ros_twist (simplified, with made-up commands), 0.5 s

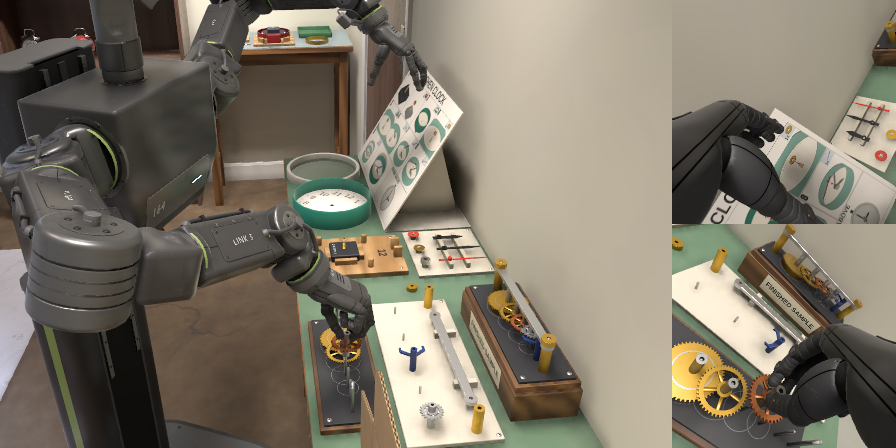R 444 -102 96, 0 0 -100, 91 42 0, 4, tips 14 32 104, 20 48 104, 5 49 105, -9 34 51, -18 34 46. L 380 424 313, 0 0 -100, -100 0 0, 81, tips 13 10 103, 18 -89 104, 3 -90 105, -11 -90 102, -24 -88 86. Base. Camera 674 -824 694, -28 83 -48, 95 32 0

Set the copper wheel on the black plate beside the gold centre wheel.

right_twist: {linear: {x: -0.004, y: -0.002, z: -0.024}, angular: {x: 0.00, y: 0.00, z: 0.00}}
right_gripper: {position: 0.000}
right_thumb: {thumb_x: 0.000, thumb_y: 0.000, thumb_z: 0.000}
right_index: {index_x: 0.000, index_y: 0.000, index_z: 0.000}
right_middle: {middle_x: 0.000, middle_y: 0.000, middle_z: 0.000}
right_ring: {ring_x: 0.000, ring_y: 0.000, ring_z: 0.000}
right_little: {little_x: 0.000, little_y: 0.000, little_z: 0.000}
left_twist: {linear: {x: 0.000, y: 0.000, z: 0.000}, angular: {x: 0.00, y: 0.00, z: 0.00}}
left_gripper: {position: 0.081}
left_thumb: {thumb_x: 0.000, thumb_y: 0.000, thumb_z: 0.000}
left_index: {index_x: 0.000, index_y: 0.000, index_z: 0.000}
left_middle: {middle_x: 0.000, middle_y: 0.000, middle_z: 0.000}
left_ring: {ring_x: 0.000, ring_y: 0.000, ring_z: 0.000}
left_little: {little_x: 0.000, little_y: 0.000, little_z: 0.000}
cmd_vel: {linear: {x: 0.000, y: 0.000}, angular: {z: 0.000}}
